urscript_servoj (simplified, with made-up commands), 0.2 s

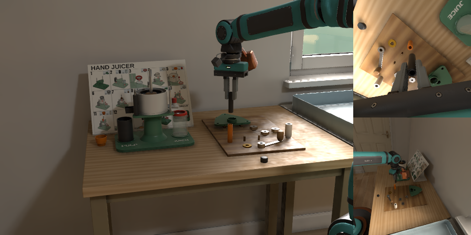R joints -20 -7 109 0 78 65, 553 176 182, 0 -1 -100, 71 71 -1, 16. Camera -672 712 505, 92 -25 -29, -27 -96 -3
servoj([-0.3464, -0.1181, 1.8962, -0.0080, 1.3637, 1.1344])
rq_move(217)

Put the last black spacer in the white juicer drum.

servoj([-0.4193, -0.0643, 1.7483, 0.0037, 1.4546, 0.8299])
rq_move(232)
